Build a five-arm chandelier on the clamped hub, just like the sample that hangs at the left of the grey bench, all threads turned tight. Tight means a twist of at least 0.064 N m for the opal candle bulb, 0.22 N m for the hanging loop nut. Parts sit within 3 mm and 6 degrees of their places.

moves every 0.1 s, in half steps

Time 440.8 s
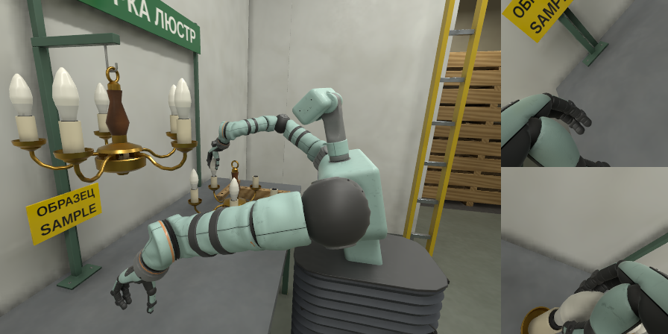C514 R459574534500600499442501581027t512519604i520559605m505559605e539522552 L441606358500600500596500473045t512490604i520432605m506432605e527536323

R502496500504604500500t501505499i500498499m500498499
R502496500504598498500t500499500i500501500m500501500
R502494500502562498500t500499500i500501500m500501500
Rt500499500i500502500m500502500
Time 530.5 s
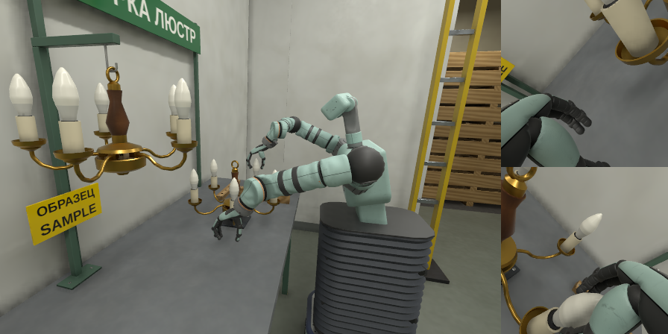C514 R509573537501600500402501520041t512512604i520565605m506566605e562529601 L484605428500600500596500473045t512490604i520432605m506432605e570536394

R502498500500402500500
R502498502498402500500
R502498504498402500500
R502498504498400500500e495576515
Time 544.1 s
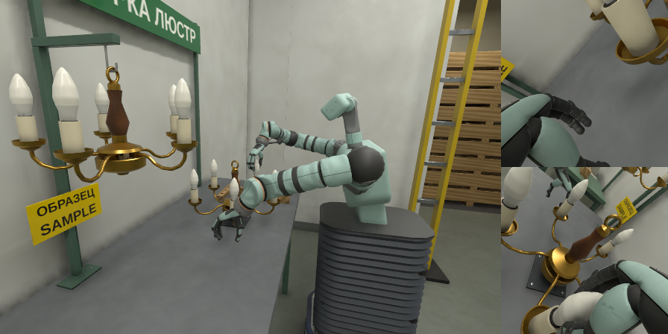C514 R509574537501600501422501437028t513518604i520559605m505559605e563546613 L484605428500600500596500473045t512490604i520432605m506432605e570536394

R504496500500598502500
R502496500500598500500t502518496i499492498m500492498
R502496500500598500500
R502496500500598500500t502516496m500493498
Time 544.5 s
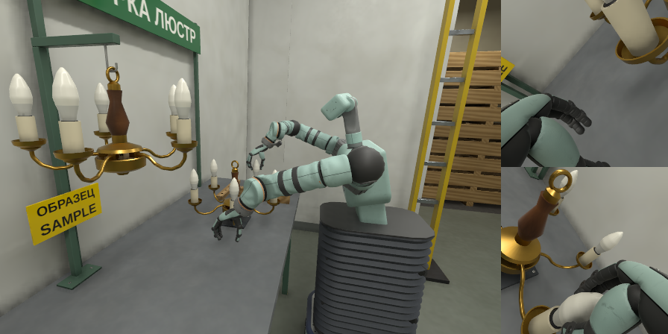C514 R509575537501600500400501507028t512518604i520559605m505559605e563530604 L484606428500600500596500473045t512490604i520432605m506432605e570536394

R502496500502598502500i499493498
R502496500502598502500t502511498i499495499m500495499
R502496500502598500500t501504500i500498500m500498500
R502494500502592500500t501500500i500501500m500501500
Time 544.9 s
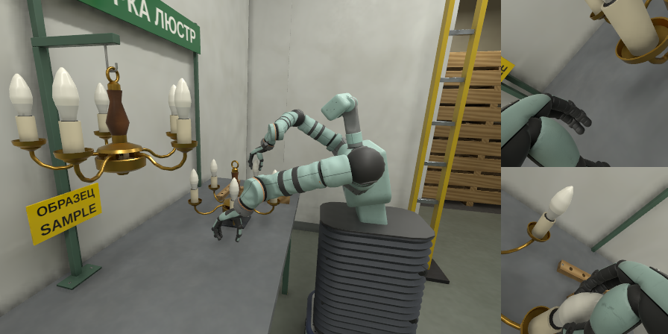C514 R509575537500600499431501573029t512517605i520559605m506559605e564516583 L484606428500600500596500473045t512490604i520432605m506432605e570536394

R502494500502558500500t501499500i500501500m500501500e501488434
R504496500500512500500t501499500i500502500m500502500
R504498504500460500500t500498500i500503500m500502500
R504498504500420500500t500495500i500505500m500505499
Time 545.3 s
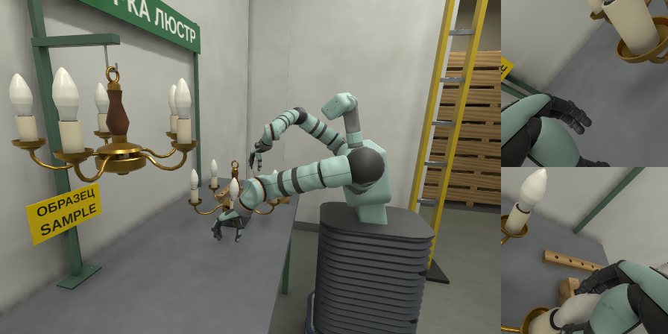C514 R509574536500600500440500580033t512516605i520561605m505562606e564515579 L484606428501600501596500473045t512490604i520432605m506432605e570536394

R504498502500404500500t500496500
R502498502500400500500t501498500e491570602
R502498502500400500500m500501500
R502498502498400500500
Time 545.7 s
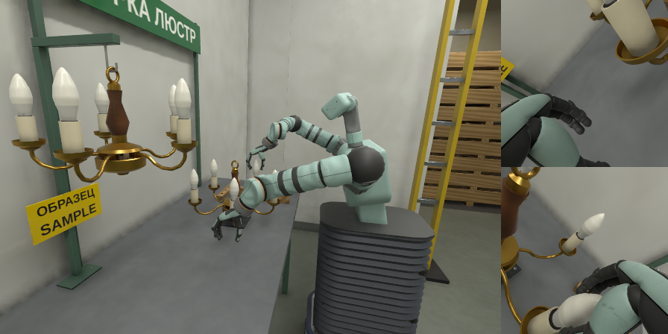C514 R509574536500600501402500519041t512512605i520566605m505566605e563527601 L484605428500600500596500473045t512490604i520432605m506432605e570536394

R502498502498400500500
R502498502500400500500
R502498502500400498500e497580530
R502498502498400498500
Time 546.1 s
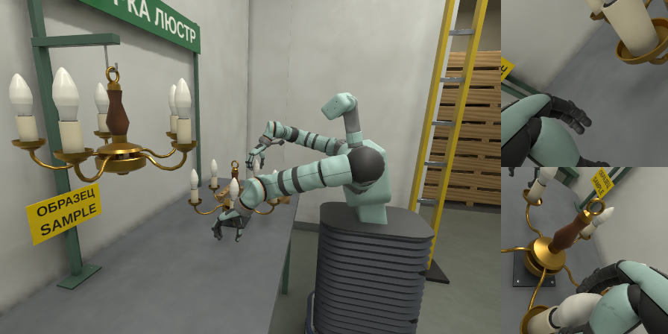C514 R509574537500600502416501446041t513512605i520566605m505566605e564544613 L484605428500600500596500473045t512490604i520432605m506432605e570536394

R502498502498400498500
R502498500498400500500
R502498500498402500500
R502498500500402500500t500503500i500497500m500498500
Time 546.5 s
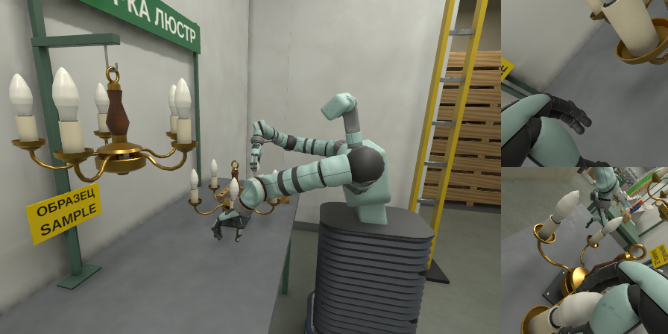C514 R509574537500600500476500403041t513512605i520566605m505566605e560555609 L484606428500600500596500473045t512490604i520432605m506432605e570536394

R504498500500400500500t500505500i500495500m500495500
R504498500500406500500t500506500i500495500
R502496500500442500500t500505500i500495500m500495500
R504496502502480500500t500501500i500499500m500501500
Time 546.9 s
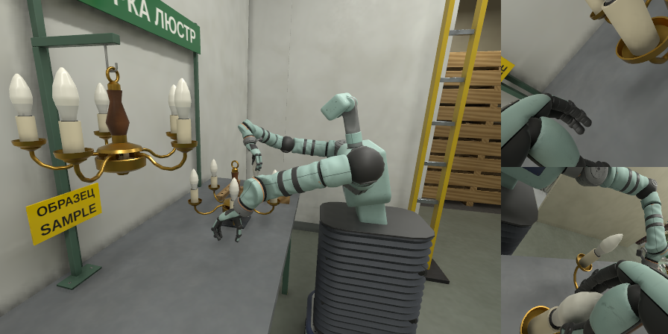C514 R509574536500600499537499407032t513517605i521561606m505561605e554554595 L483606428500600500596500473045t512490604i520432605m506432605e570536394

Rt500507498i499496499m500498499
Rt501514496i499493498m500495498
R502498502500508500500t502519495i499490498m500492498
R502498500500542500500t502517496
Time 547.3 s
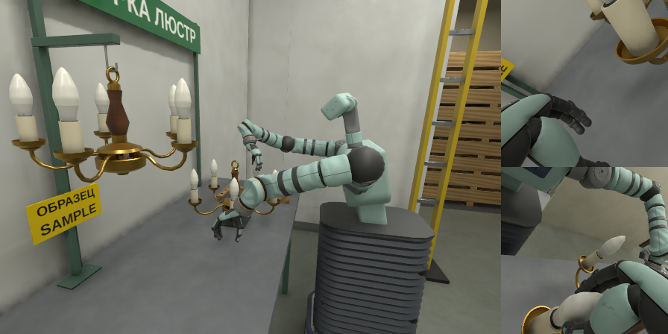C514 R509574537500600500537500407028t513519604i520560605m506560604e555554596 L484606428500600500596500473045t512490604i520432605m506432605e570536394

R504498502502578500500t502518496i498489498m499492498
R504498502500594500500
R502500502498598502500
R502498502498598502500e525484546
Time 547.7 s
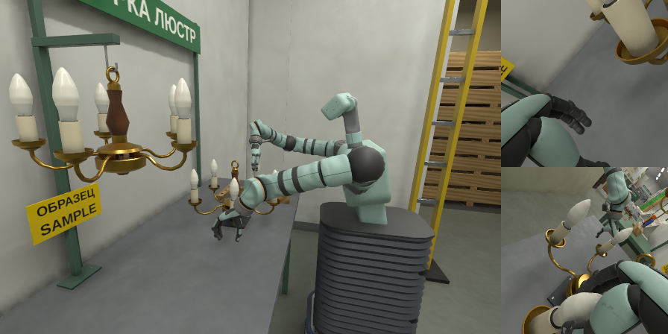C514 R509574537500600501472501404028t513519604i520559605m505559604e560554609 L484605428500600500596500473045t512490604i520432605m506432605e570536394

R502498502498598500500
R502498500498598500500
R502498500500598500500t501517496i499491498m500494499
R502498500500598500500
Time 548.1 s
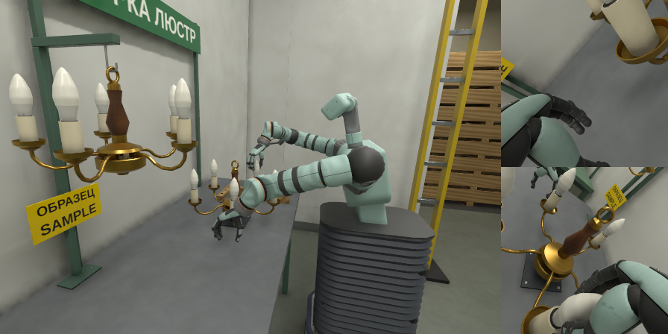C514 R509574537501600501414501449028t513519604i520559605m505559604e564543613 L484605428500600500596500473045t512490604i520432605m506432605e570536394

R502498500500598500500t501516496i499492498m500495499
R502498500498598500500
R502498500500598500500t502515496i499493498
R502498502502598500500
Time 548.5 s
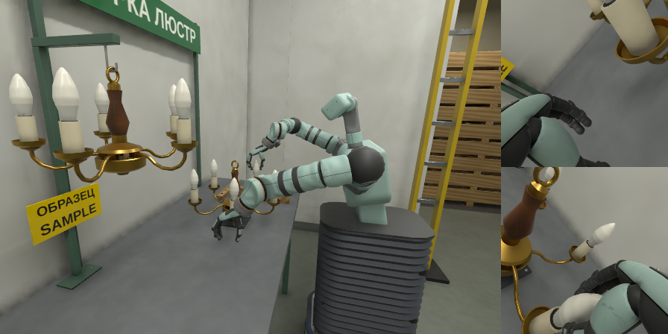C514 R509575537501600499402501521028t511519604i520559605m505560605e563527601 L484606428500600500596500473045t512490604i520432605m506432605e570536394

R502498502502592500500t503514497
R502496502502558502500t504516496i499492498m500494498
Rt505518496
R504496502500504500500i499492498m500493497
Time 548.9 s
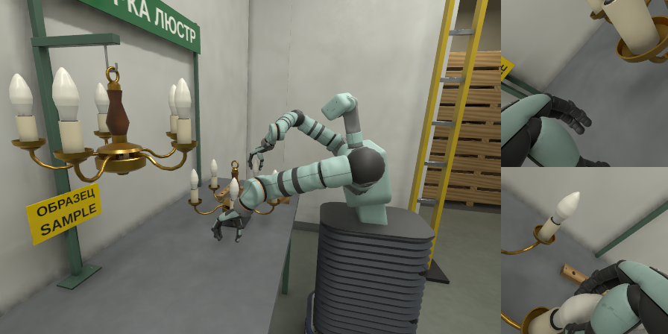C514 R509575536500600500420500560028t510519604i520559605m505560605e564518588 L484606428500600501596500473045t512490604i520432605m506432605e570536394

Rt506518495
R502498502m500493498
R502498502500506500500
R504498502500540500500t506518495i499491498
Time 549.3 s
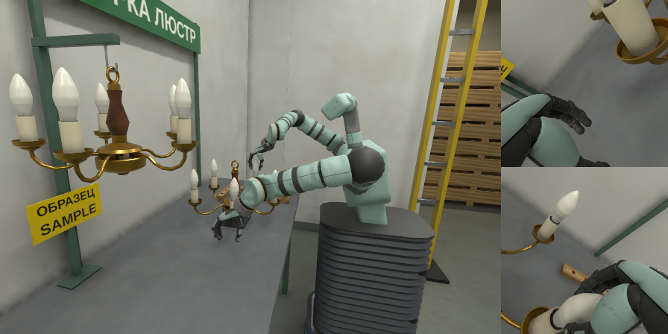C514 R509575537500600500421500562028t510519604i520559605m505560605e564517587 L484605428500600500596500473045t512490604i520432605m506432605e570536394

R502498502500568500500
R502496500500550500500
Rt510518496m499492498
R502496502500504500500t512517497
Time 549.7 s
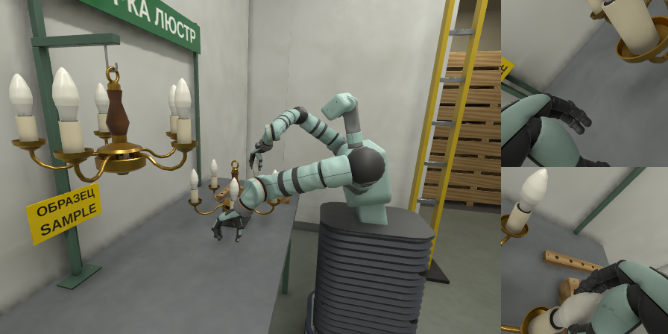C514 R509575536500600500446500584027t507520603i521559605m505560605e565513577 L484606428500600500596500473045t512490604i520432605m506432605e570536394

Rt513516497m499493498
Rt513515497i497492498m500494498
Rt510511498i498495499m500497499
Rt503504500i499498500m500499500
Rt499500500i501500500m500501500
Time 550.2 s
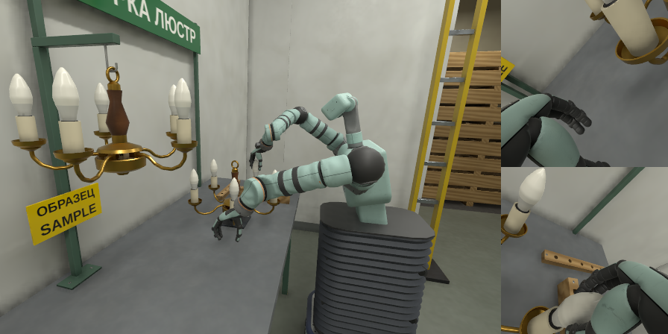C514 R509574537500600500446500584029t508518604i521560605m504559605e565513576 L484605428500600500596500473045t512490604i520432605m506432605e570536394

Rt499499500i501501500m500501500
Rt500498500i500502500m500502500
Rt501498500i500502500m500502500
Rt502494500i500505500m500506500
